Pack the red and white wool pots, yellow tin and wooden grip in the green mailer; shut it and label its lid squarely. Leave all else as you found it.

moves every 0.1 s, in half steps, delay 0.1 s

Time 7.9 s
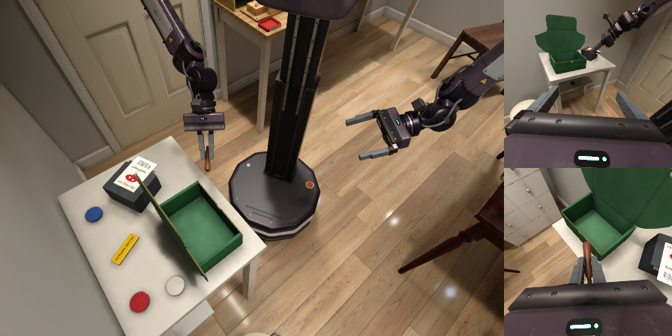C555 R472661362506575434400500491013e421581460 L574645371406533488486496599110e657544383

B551515529
B548514527
B543512525
R500498504 B537510521
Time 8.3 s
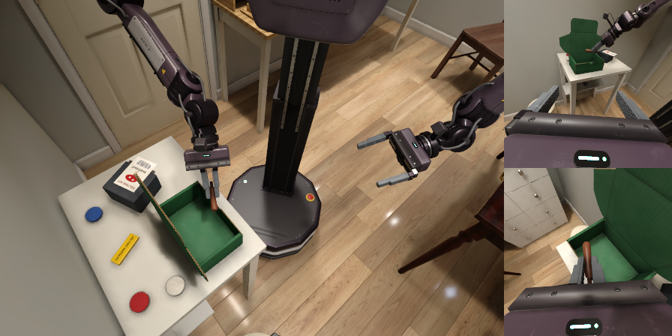C555 R479661332512575435402500482013e419581428 L580645351408533480477496597110e661544370

B531509517
B525507514
B517505510
B509502505
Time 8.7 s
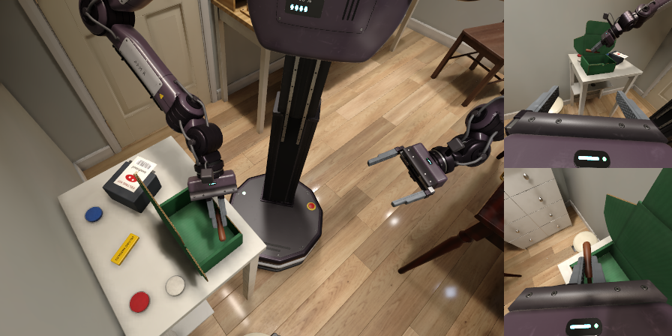C555 R484661316515575435403500477013e419580410 L584645339409533475472496596110e664544364

hold
hold
hold
hold
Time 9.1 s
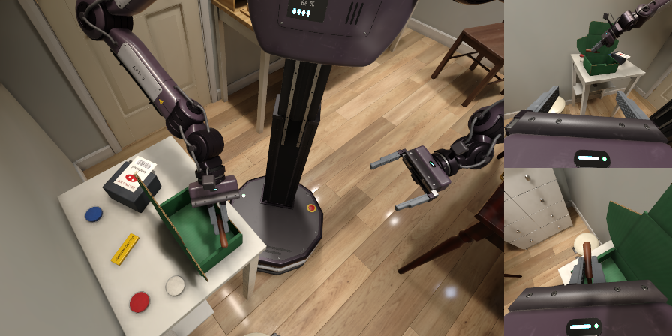C555 R484661315516574435403500476013e419580410 L584645339409533475472496596110e664544364

hold
hold
hold
hold
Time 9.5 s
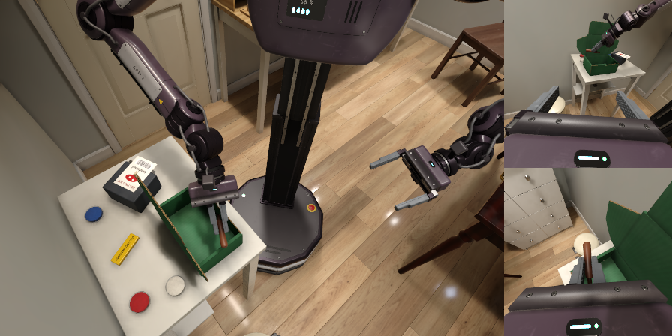C555 R484661314516575435403500477013e419581409 L584645338409533475472496596110e664544364

hold
R492506505500502500500
R482518505502506501500
R470536507506512502500
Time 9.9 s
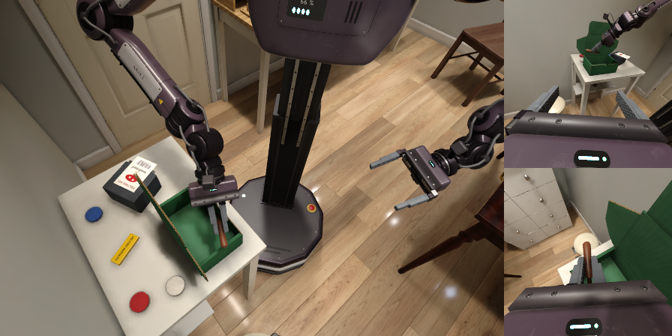C555 R483662315515575435403500478013e420581410 L584645339409533475472496596110e664544364

R459552509509516501500
R453566510509518501500
R453578510507520500500
R460582507507518500500 L499498502
